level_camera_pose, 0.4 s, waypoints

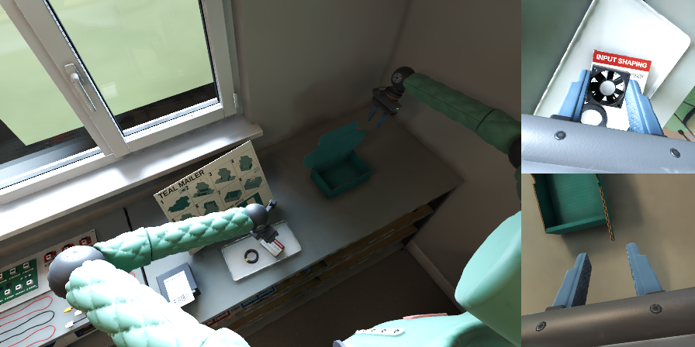R 447 961 971, -36 91 -19, -46 0 89, 41. L -15 1091 515, 17 97 16, 69 0 -72, 39. Base. Camera 1180, -3 80 59, 100 4 0
R612740493464591481454500589041 L496773379517597516569500428039 B500500500

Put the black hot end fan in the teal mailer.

R612740492464591482454500589041 L522771398510597522591500459034
